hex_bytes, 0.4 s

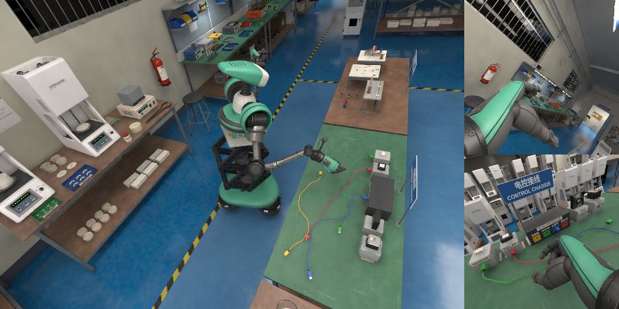R 458 1078 927, 72 64 26, 33 1 -94, 18, tips 15 24 124, 15 70 125, 7 43 74, -10 40 66, -21 40 59. L 99 705 1945, 49 7 87, 79 39 -47, 96, tips 15 12 123, 21 -106 124, 4 -106 125, -13 -107 122, -28 -104 102. Base. Camera 1170, -12 68 72, 98 18 0

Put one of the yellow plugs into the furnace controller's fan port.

5B57475B8C0977C461D13800800800800800800800800800800800800800800800800800800800800800000800800800800800800800800800800800800800800800800800800
